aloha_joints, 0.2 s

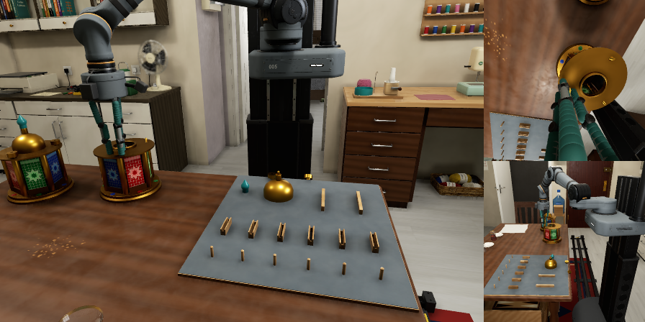R joints -1 68 64 64 -16 60 -44, 405 -437 155, 0 0 -100, -63 -77 0, 24. Torso joints 857. Base. Camera 1176 -21 430, -92 -10 -37, -9 99 -4
[-0.017, 1.183, 1.121, 1.122, -0.281, 1.052, -0.766, 0.19, 0.857, 0.000, 0.000, 0.000]

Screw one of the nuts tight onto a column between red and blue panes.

[-0.045, 1.218, 1.135, 1.088, -0.276, 1.075, -0.323, 0.11, 0.857, 0.000, 0.000, 0.000]
